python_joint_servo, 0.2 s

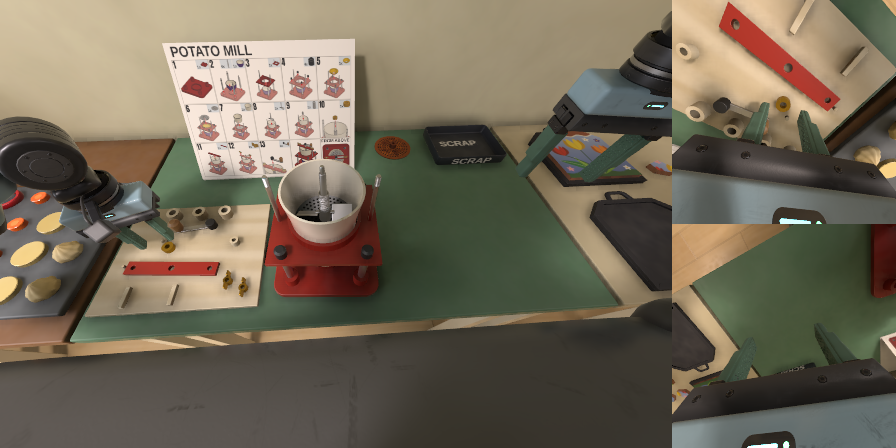R joints 139 69 -89 116 -74 105 -120, 420 -347 223, 0 -1 -100, 18 98 -1, 81. L joints 120 69 -96 116 89 -85 67, 444 347 60, 0 -1 -100, -34 94 -1, 41. Torso joints 383. Base. Head -4 56. Camera 193 -5 452, 55 -4 -83, -7 -100 0
right.servo_j([2.435, 1.199, -1.557, 2.028, -1.294, 1.832, -2.097])
right.gripper.move(0.081)
left.servo_j([2.100, 1.207, -1.684, 2.031, 1.549, -1.486, 1.173])
left.gripper.move(0.041)
torso.move(0.383)
base.move(0.000, 0.000, 0.000)
head.move(-0.065, 0.984)

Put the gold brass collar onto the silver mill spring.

left.servo_j([2.056, 1.198, -1.697, 2.017, 1.513, -1.445, 1.171])
head.move(-0.065, 0.982)
